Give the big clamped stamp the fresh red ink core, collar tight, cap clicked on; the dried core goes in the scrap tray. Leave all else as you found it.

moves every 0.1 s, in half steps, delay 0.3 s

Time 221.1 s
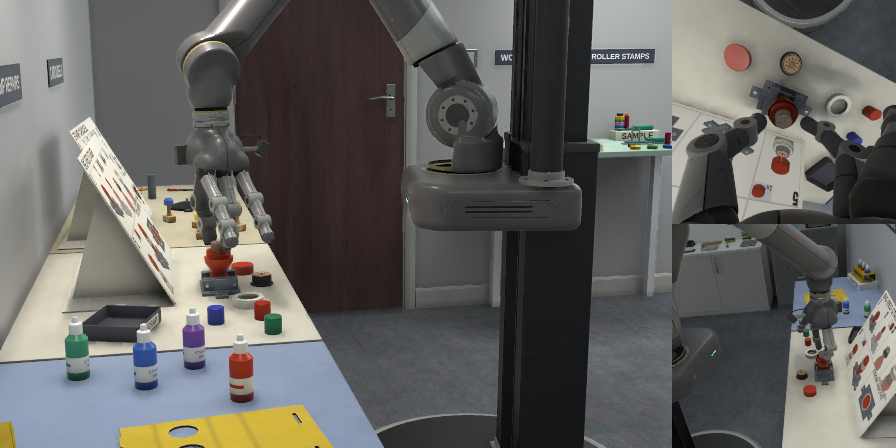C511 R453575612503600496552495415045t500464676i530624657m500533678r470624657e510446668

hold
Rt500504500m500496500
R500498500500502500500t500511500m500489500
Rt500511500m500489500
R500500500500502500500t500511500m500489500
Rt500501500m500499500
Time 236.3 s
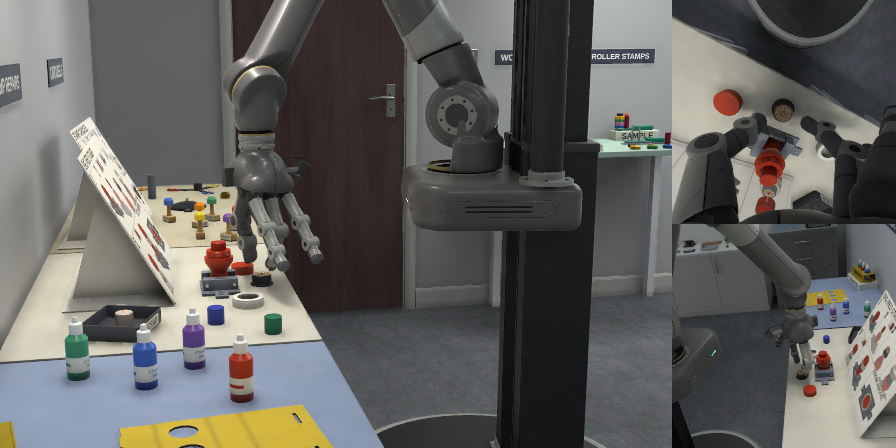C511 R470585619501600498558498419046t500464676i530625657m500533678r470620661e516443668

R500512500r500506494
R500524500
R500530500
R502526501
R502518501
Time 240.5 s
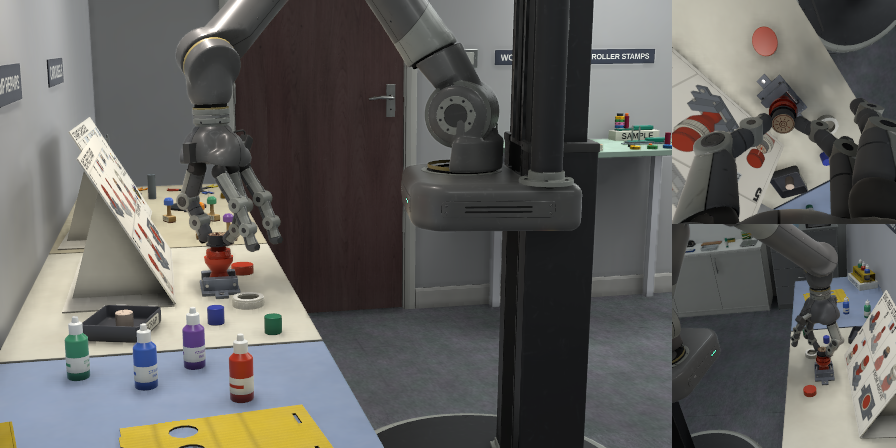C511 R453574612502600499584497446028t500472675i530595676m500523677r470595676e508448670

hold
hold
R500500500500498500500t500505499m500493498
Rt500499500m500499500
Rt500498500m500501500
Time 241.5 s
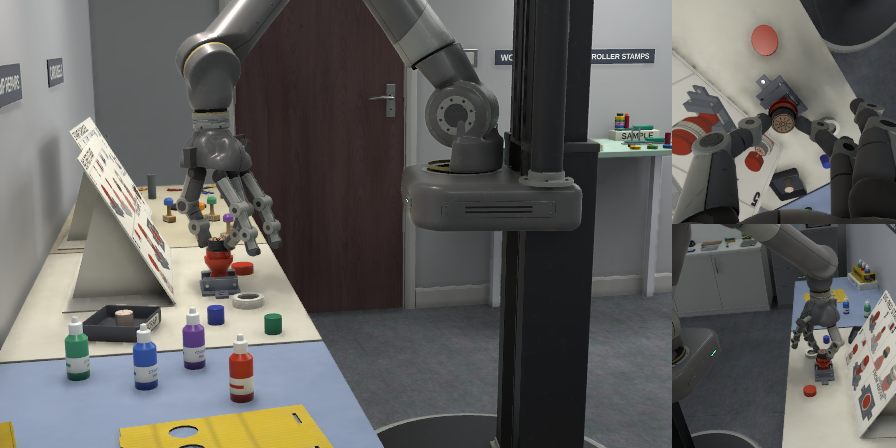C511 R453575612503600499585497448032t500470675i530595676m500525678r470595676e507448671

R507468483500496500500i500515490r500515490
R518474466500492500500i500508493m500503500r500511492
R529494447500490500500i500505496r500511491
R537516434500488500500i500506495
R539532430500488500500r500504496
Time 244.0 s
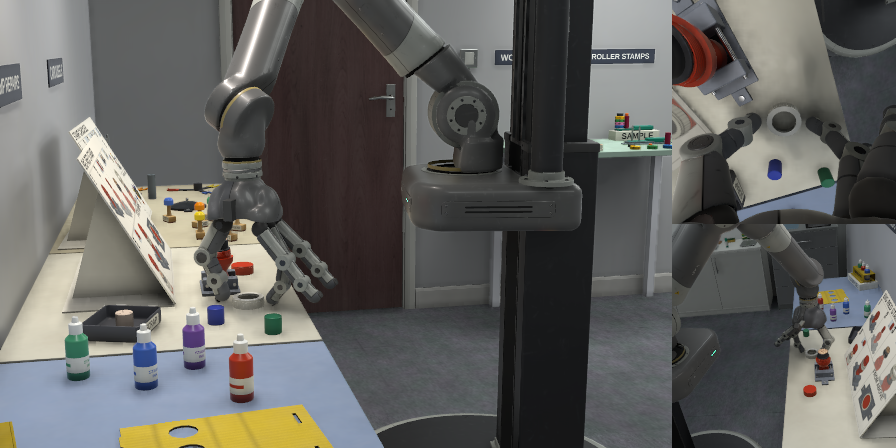C511 R468592588502600500596498472061t500457675i530625657m500541678r470619662e496457655

Rt500511500m500488500
hold
R502502501501498498500t500511500m500490500
Rt500499500m500499500
R502500501498498499500t500502499i500498502m500494498r500505496
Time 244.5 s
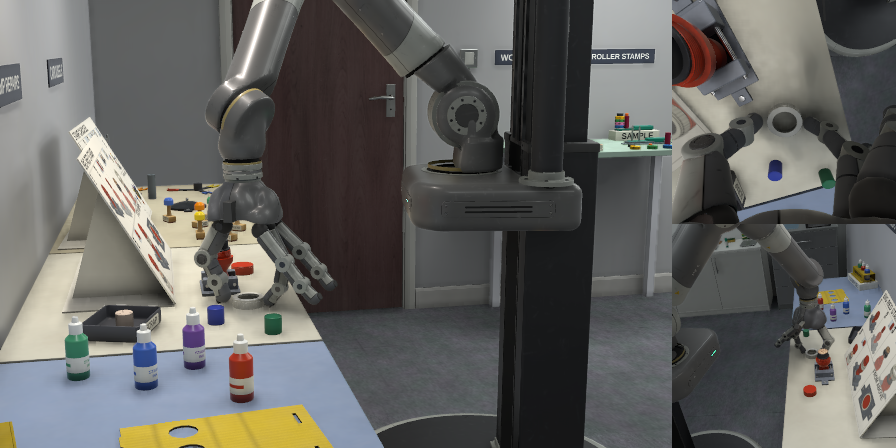C511 R467592588501600500596499472055t500459675i530625657m500537678r470619662e496457655

R500492500498498499500t500506498i500493506m500487496r500501499
R500480500t500510498m500484495r500496503
R499462502t500510498i500492506r500492506
R496444507t500511498i500492506m500485496r500493505
R488428521i500492506r500497502
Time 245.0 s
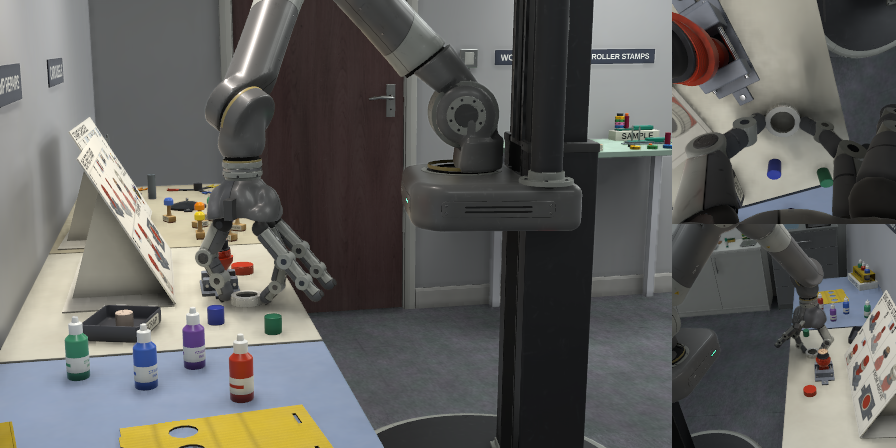C511 R467591588501600499596498474043t500464675i530621660m500530677r470619662e496457656

R480422537i500492505r500499500
R467432560501498498500i500492505
R458450575i500492505
R457470577i500492505r500504497
R462486568i500492504
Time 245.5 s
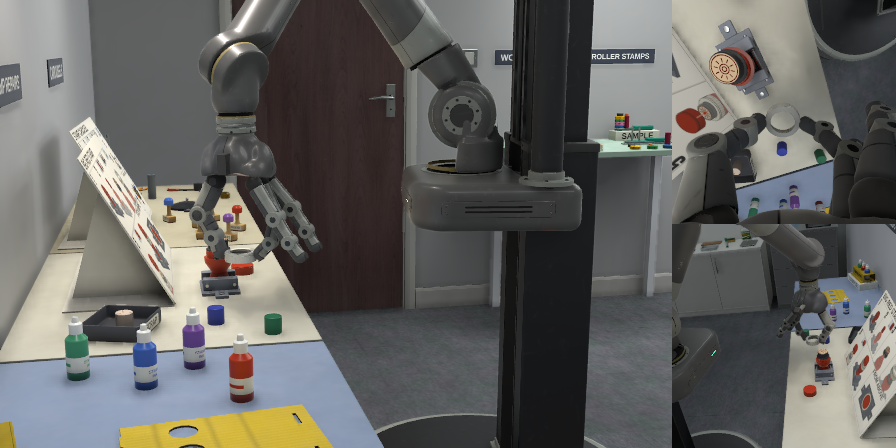C511 R464574594501600499597499474043t500464675i530609669m500530677r470605672e505449662

R471500550
R481508533
R490510517i500496502
R497508505
R500506500
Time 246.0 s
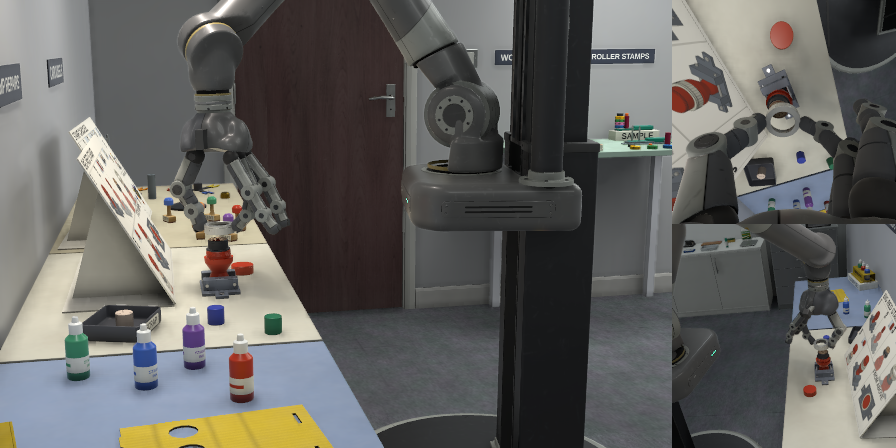C511 R454568611502600499597498475043t500464675i530598675m500530677r470602674e510446671

hold
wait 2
R501502498
R503508499500498500500
R503512499
R500514500
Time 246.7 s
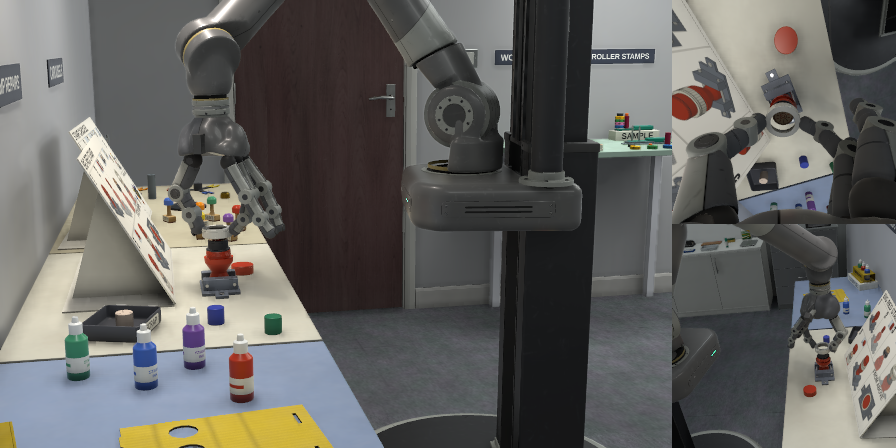C511 R453570612502600500597498475043t500464675i530595677m500530677r470602674e509447672

R500516500e487508506
R500518500
R500518500
R500514500
R502510501
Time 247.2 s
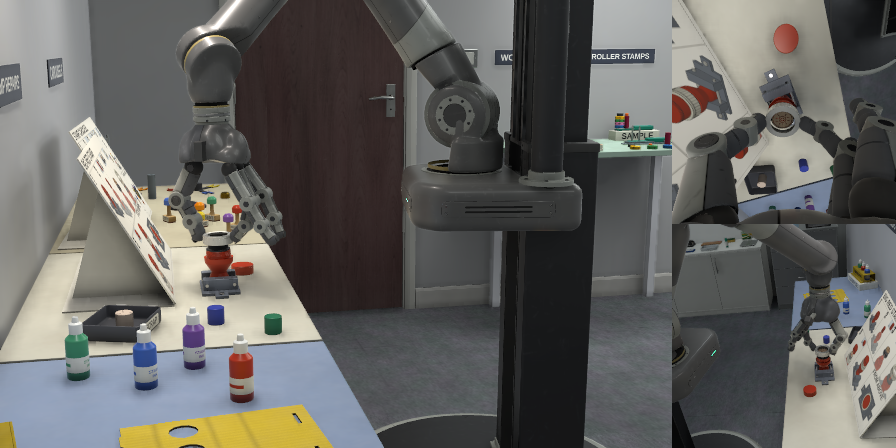C511 R453573612502600500597498476043t500464675i530594677m500530677r470602674e507449672

R502508501
R500504500
hold
hold
Rr500503498
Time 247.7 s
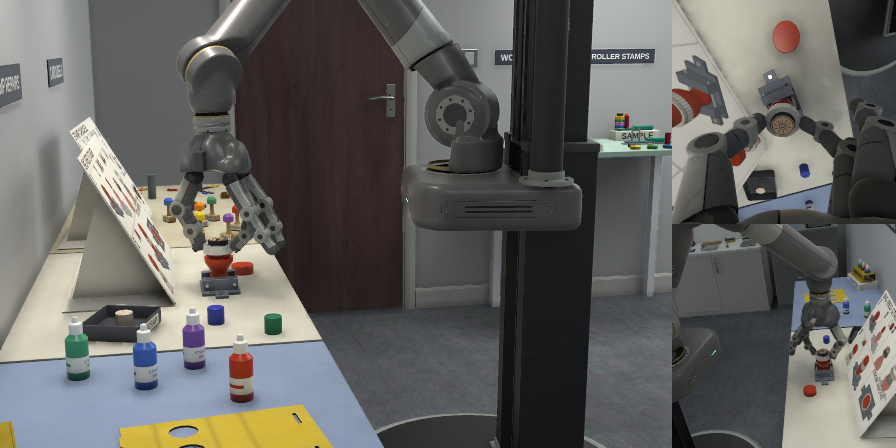C511 R453577612502600500597498476043t500464675i530594677m500530677r470602674e505450672

Ri500499500
hold
Ri500499500r500503498
Ri500498501
Rr500503498
Ri500498501r500503498
Ri500499500r500503498
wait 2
R500502500500512500500
R500502500500526500500
R500500500500542500500
R499502502500560500500
R499502502500580500500
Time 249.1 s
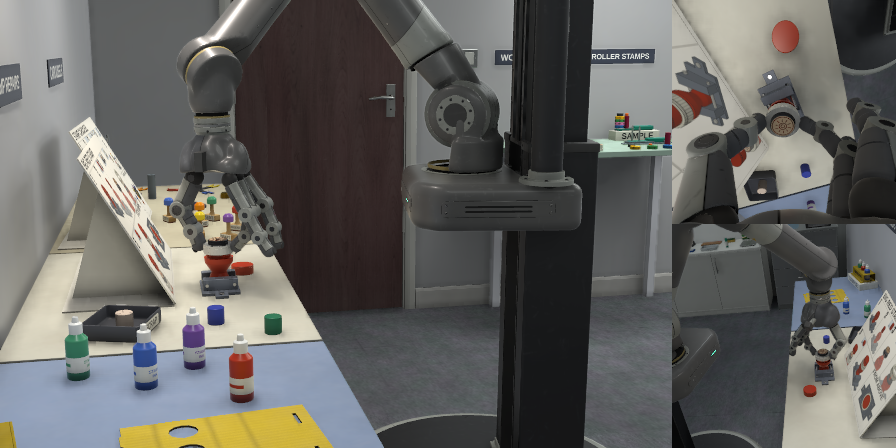C511 R453577612502600500596498472043t500464675i530591677m500530677r470598677e505450672

R499502502500594500500
R499502502500600500500
R499502502500602500500
R499500502500602500500
R499502502500600500500
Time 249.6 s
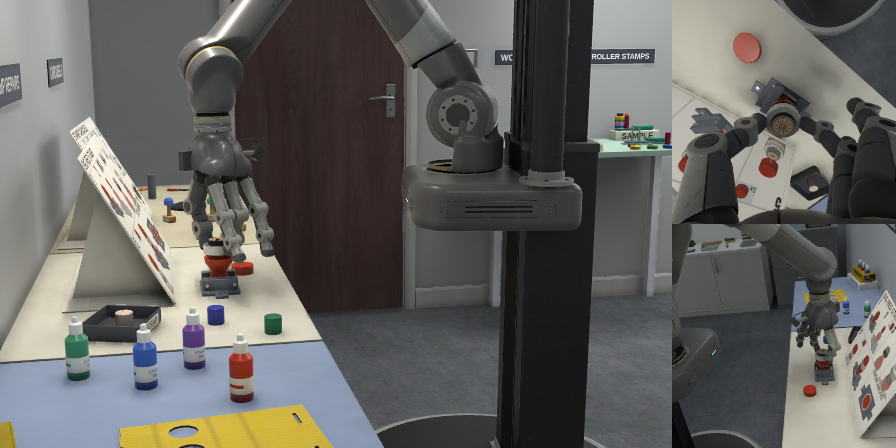C511 R453577612501600499561498420043t500465675i530591677m500531677r470597677e508447667

R500502500500600500500
R502500501500602500500
R502502501500600500500
R502502501500600500500
R502502501500600500500
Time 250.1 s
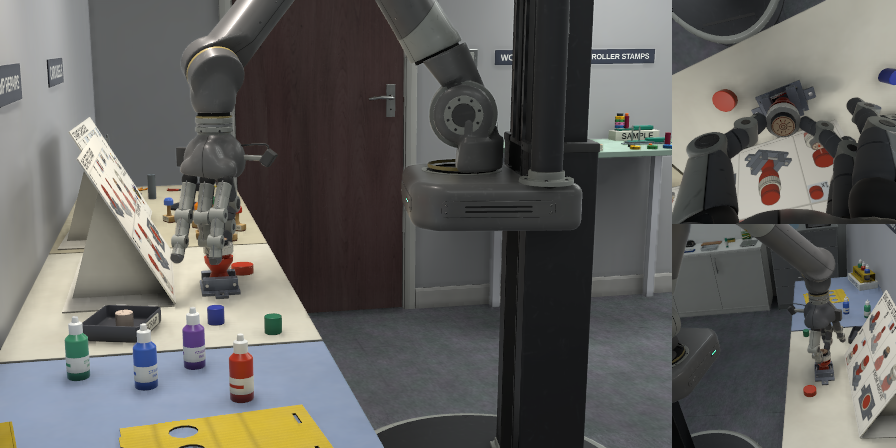C511 R453577612500600499468499405043t500465675i530591677m500531678r470597677e513444660

R500502500500600500500
R500502500500600500500i500498501m500490498r500503498
R502502501500600500500
R502502501500600500500
R500502500500602500500i500499500e505500487
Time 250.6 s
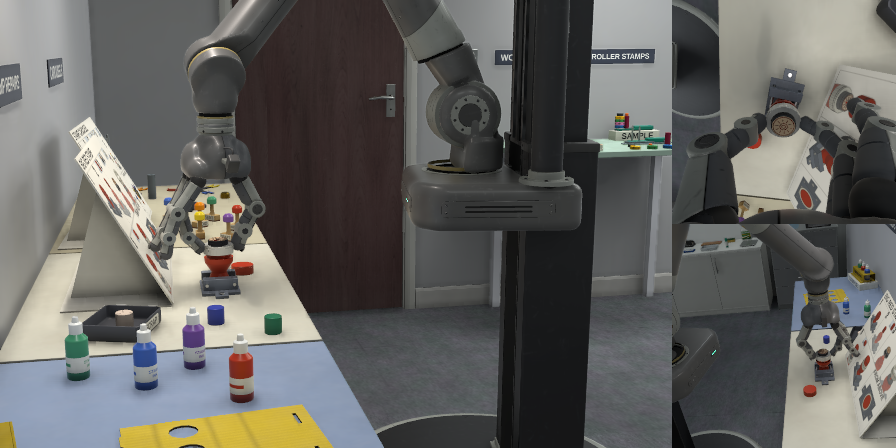C511 R453577612498600500404498473043t500465675i530591677m500531678r470597677e516443653

R500502500500602500500m500489497
R500502500500600500500r500506497
R500502500500600500500
R500502500500600500500
R500502500500600500500
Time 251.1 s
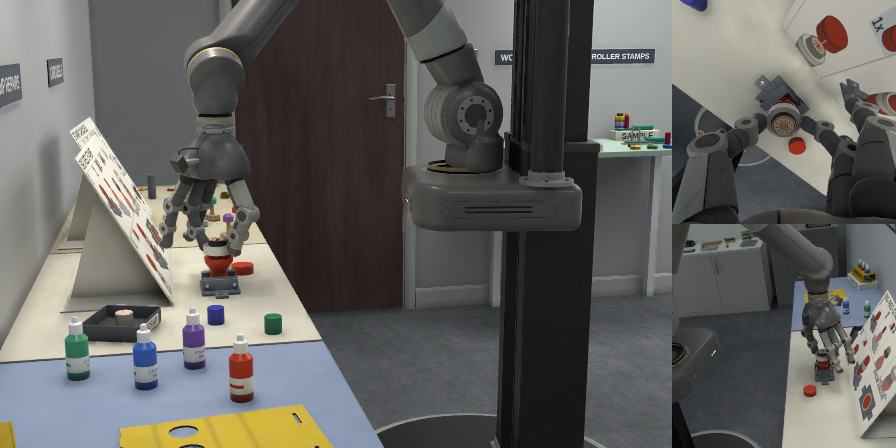C511 R453577613499600501424499564043t500465675i530589678m500532678r470594678e518443648

R500502500500600500500
R500502500500600500500
R500502500500600500500
R500502500500600500500
R500502500500598500500
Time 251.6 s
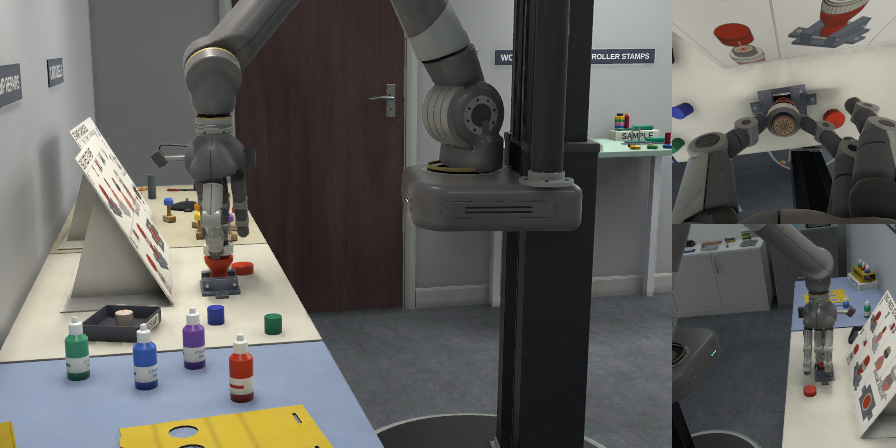C511 R453577612500600501510499600043t500465675i530589678m500532678r470600675e520443643

R500502500501582498500
R500502500501562498500
R502502501502534501500
hold
R502502501500500500500
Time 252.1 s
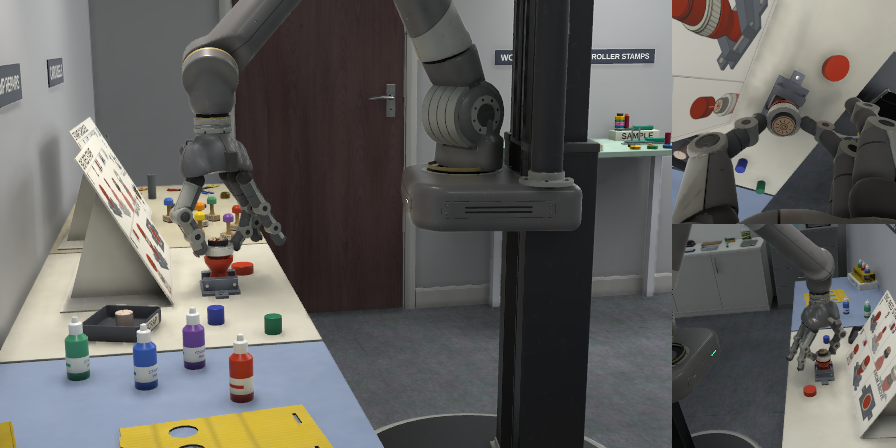C511 R453577612502600500585498553043t500465675i530589678m500532678r470600675e522443638

hold
Rt500507498i500499500m500492498
Rt500502500m500497500
Rt500499500i500501500m500501500
Rt500498500i500501500m500502500
R500502500500496500500t500497500m500503500
Rt500496500m500504500
R499500502500496500500t500492500i500516493m500507500r500512492
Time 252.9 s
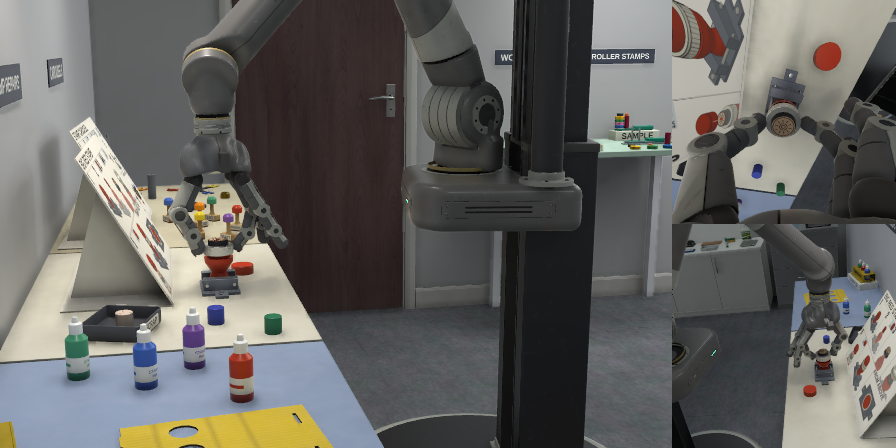C511 R453577612501600501592499539045t500464676i530588678m500532678r470600675e522443637

R499498502500486500500t500494500i500523489r500518487
R498498499500468500500t500496500i500522488m500505500r500515489
R498498499500438500500i500516489r500512492
R500496500500412500500i500514489r500516487
R500490500500400500500i500511491r500512490
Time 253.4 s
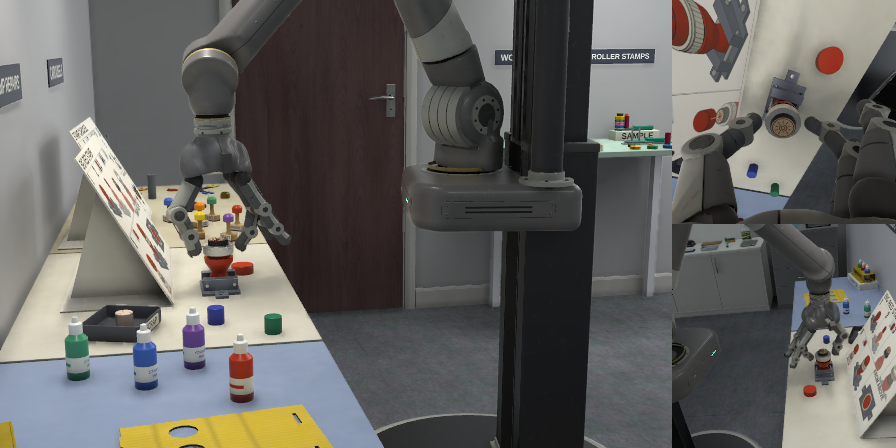C511 R453578613501600501588498548059t500457676i530606671m500540678r470608670e522443637

R500484500500398500500r500508493e500494528
R500480500500400500500
R502476501500400500500i500502499
R503476499500400500500r500501499
R500478500501402498500
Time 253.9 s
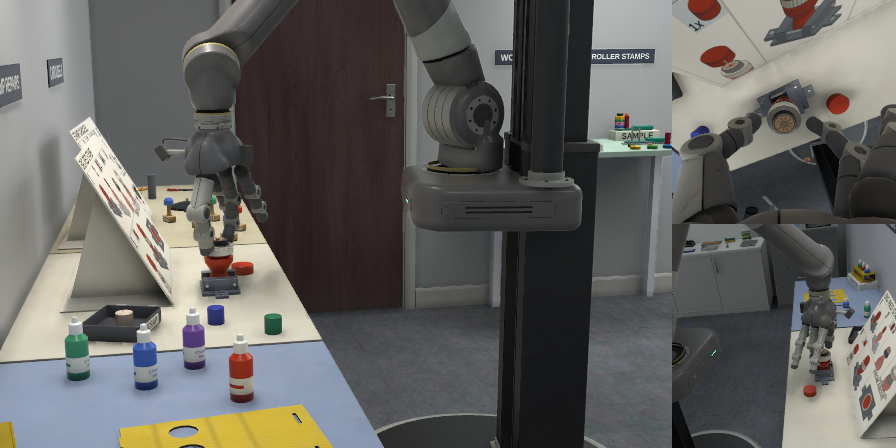C511 R453575612500600502520498598061t500457676i530623658m500541678r470623658e522442642

R499480502501404498500
R500480500498404499500
R500484500498404499500
R500488500500404500500
R500494500500404500500
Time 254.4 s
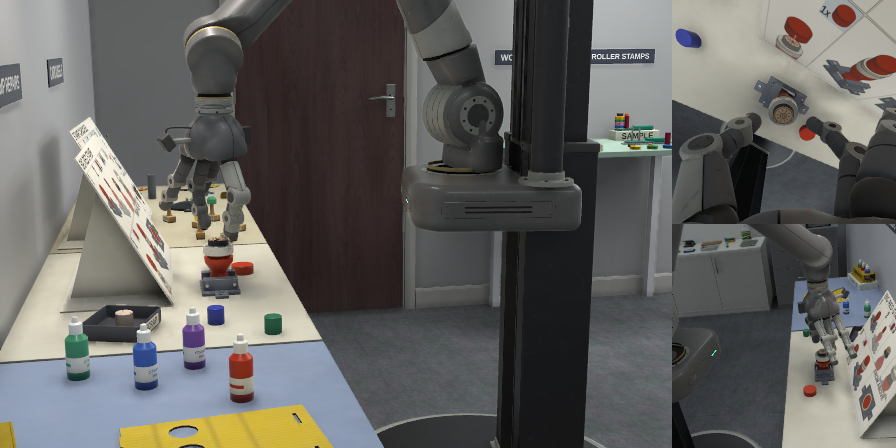C511 R453569612499600502431498573061t500457676i530625657m500541678r470625657e524440648

R502496501500404500500
R502500501500404500500
R500500500500404500500
R499502502500404500500
R499506502500402500500
